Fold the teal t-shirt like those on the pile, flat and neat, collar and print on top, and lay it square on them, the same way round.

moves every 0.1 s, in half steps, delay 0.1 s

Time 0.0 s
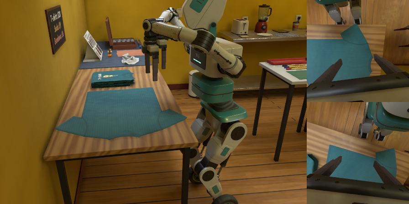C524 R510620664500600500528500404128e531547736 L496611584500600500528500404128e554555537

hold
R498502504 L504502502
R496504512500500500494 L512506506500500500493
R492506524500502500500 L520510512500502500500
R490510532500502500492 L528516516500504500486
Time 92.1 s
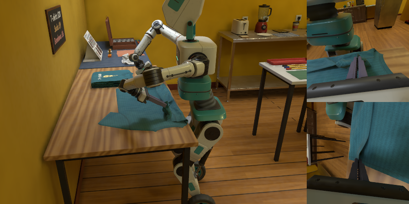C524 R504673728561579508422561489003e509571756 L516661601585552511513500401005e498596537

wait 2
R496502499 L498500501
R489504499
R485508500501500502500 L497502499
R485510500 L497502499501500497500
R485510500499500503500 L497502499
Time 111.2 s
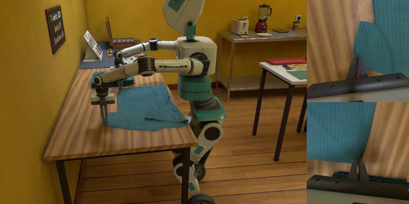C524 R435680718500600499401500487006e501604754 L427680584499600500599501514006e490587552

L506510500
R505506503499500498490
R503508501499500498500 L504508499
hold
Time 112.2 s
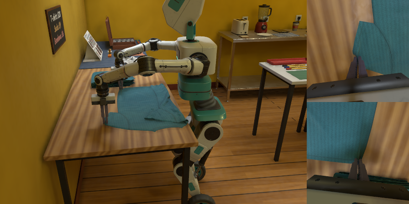C524 R436680718499600500401499487005e502604755 L428680584499600500599501514005e491586552

R505498503 L509490501499500498500
R505492503 L511480501
R505488503 L513470502
R507484502 L518464503
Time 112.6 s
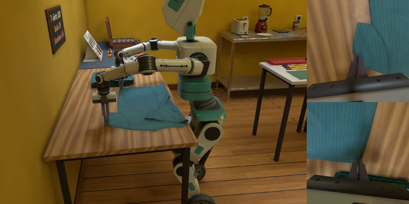C524 R437679719500600500401500487005e502603755 L430677585500600499599500514005e491585551

R509484501 L523460505499500498500
R511484501 L525456507
R511484503 L529454506
R513482502501498502500 L531456505
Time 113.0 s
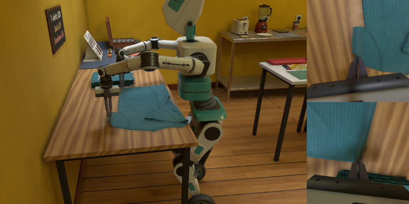C524 R439676719500600500401500487005e503602757 L435668586500600499599500514005e494579548

R515484502 L535456506
R515486502499500504500 L540454508501500497500
R516488503 L543456510e524466484
R516488503499500504500 L545458509
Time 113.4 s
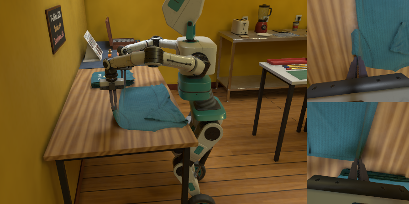C524 R442672719497600500401497487005e506600760 L443658587501600500599499514005e499573543

R518488503499500504500 L547462508500500500500
R518490503499500504500 L547466508501500502500
R518492505500500506500 L549468510499500503500
R520492504500500506500 L553468509499500503500
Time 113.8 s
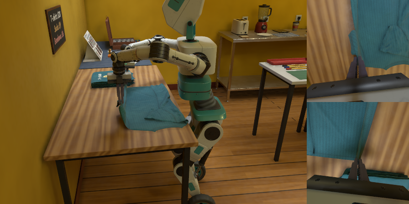C524 R446670720493600499401493487005e511599764 L453650589499600500599501514005e505567539

R520494504498500507500 L555472510499500503500
R520496504498500507500 L555476510499500504500
R520498504499500509500 L554482511499500504500
R522500504499500509500 L554488511499500504500e527484485
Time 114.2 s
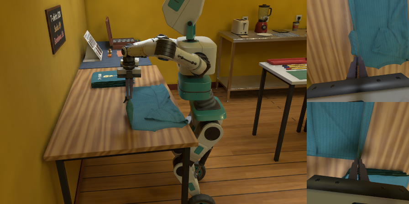C524 R450669721487599498402487487005e517599769 L465644591495600499599505513005e512563534

R520500504499500509500 L553492509e526486488
R518502503499500509500 L549494508501500502500
R515502502499500509500 L542496508499500504500
R513502502500498506500 L533496506
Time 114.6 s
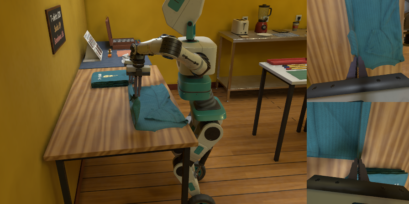C524 R455669722480598497403480487005e524599773 L476642593492600499599508514005e518560531

R509502503499500504500 L525498505
R507502502499500504500 L518500503500500500500
hold
hold
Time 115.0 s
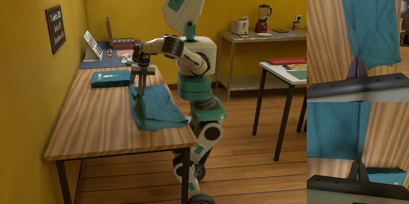C524 R457669722476597497404476487005e528600775 L482642594491600498599509513005e520560530

hold
hold
hold
hold
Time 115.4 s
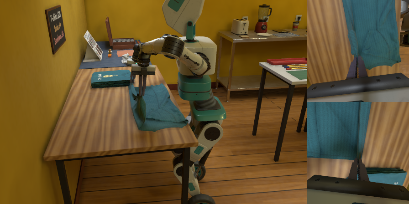C524 R457669722476597497404476487005e528600775 L481642594491600498599509514005e520560530

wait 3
R502498499 L502498499
R504496501499500503500 L504494501
R505492503499500504500 L506488500
R507490502499500504500 L508486500501500502500
R507488502499500504500 L509486501
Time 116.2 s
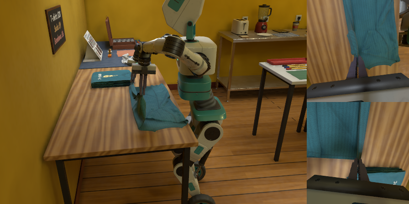C524 R457668722474597497404474487005e529599776 L482640594491600498599510513005e521559529

R506488500499500504500 L509484501
R507488502499500504500 L508484500
R507488502499500504500 L508486500
R506490500499500504500 L506490500
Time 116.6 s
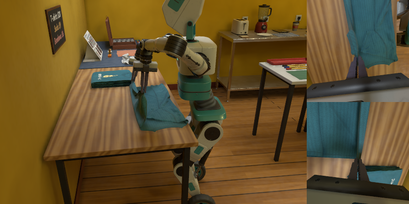C524 R459665723471596496405471487005e533599777 L484637594490599498599510513005e523559528

R504494501 L504492501
hold
L500498500
hold
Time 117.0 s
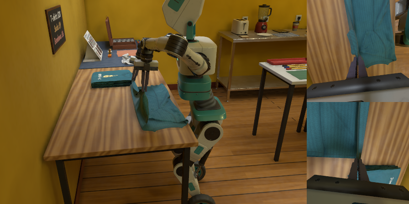C524 R460664723470595496406470487005e534599778 L485636594490599498599510513005e524558528

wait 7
L498500501
R496500501 L496500499501500502500 B498500500
R492500500 L494500500 B496500500
R489500499 L492500500 B495500500
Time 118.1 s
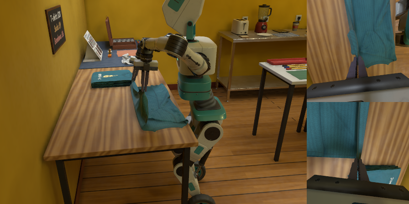C524 R460664723470595496406470487005e534599778 L485636594490599499599510513005e524558528

R487500500501500502500 L485500500e496494508 B493500500
R484500501 L481500500 B492500500
R482498502 L481498500 B490500500
R479498500 L479500500 B489500500
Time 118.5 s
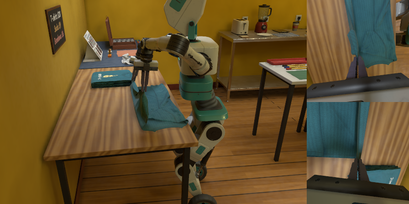C524 R460664723470595496406469487005e535599777 L485636594489599499599511513005e526558529

R477500499 L477500501 B488500500
R475500500 L475500500 B487500500
R471500501 L473500500 B486500500
R471500501 L471500501 B485500500
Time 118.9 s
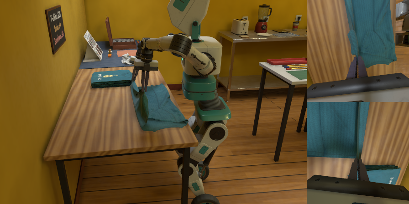C524 R460664723470595496406469487005e537599775 L485636594489599499599511514005e529558531

R470500499e481494491 L469500501 B485500500
R469500501 L468498499 B484500500
R466498500 L468500499 B484500500
R466500500 L468500499 B484500500
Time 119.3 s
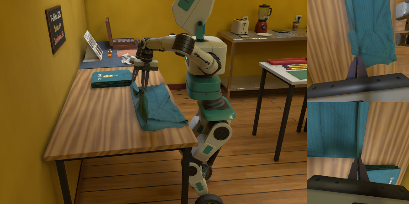C524 R460664723470595496406469487005e539598773 L485635594490599499599510513005e532558533

R466500500 L466500500 B484500500
R468500499 L468500499 B484500500
R471498501 L471500501e488496514 B484500500
R471500501 L471500501e488496514 B484500500
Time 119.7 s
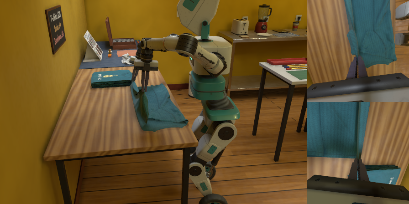C524 R460664723470595496406469487005e541599770 L485636594490599499599510513005e536559535

R471500501 L471500501e488500514 B485500500
R473500500 L473500500 B487500500
R475498500 L475500500 B488500500
R477500499 L477498499 B488500500
